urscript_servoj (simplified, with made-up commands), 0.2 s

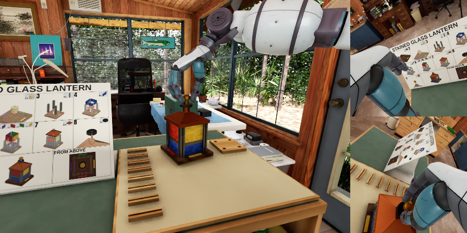R joints -21 122 67 82 130 -70 -42, 795 -359 218, -1 0 -100, 49 87 -1, 19, tips 22 38 153, 33 76 154, 9 79 154. L joints 143 45 -69 104 78 -99 55, 739 171 348, 0 0 -100, -100 0 0, 119, tips 22 14 152, 30 -130 154, 6 -130 154. Torso joints 286. Base. Camera 319 20 311, 79 -55 -26, -57 -82 0
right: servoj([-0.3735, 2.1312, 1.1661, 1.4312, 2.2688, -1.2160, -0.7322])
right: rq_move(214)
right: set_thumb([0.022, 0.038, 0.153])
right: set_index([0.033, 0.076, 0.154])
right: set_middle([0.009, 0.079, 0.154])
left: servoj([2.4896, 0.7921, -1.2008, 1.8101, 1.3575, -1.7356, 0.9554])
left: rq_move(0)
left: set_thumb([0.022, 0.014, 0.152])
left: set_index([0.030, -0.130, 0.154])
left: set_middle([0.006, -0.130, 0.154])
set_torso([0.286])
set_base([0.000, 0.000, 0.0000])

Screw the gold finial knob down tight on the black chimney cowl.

right: servoj([-0.2587, 2.0900, 1.0511, 1.5779, 2.0644, -1.0428, -0.2918])
right: rq_move(247)
right: set_thumb([0.023, 0.053, 0.149])
right: set_index([0.032, 0.069, 0.152])
right: set_middle([0.008, 0.071, 0.151])
left: servoj([2.4889, 0.7912, -1.2019, 1.8083, 1.3562, -1.7350, 0.9541])
set_base([0.000, 0.000, -0.0002])
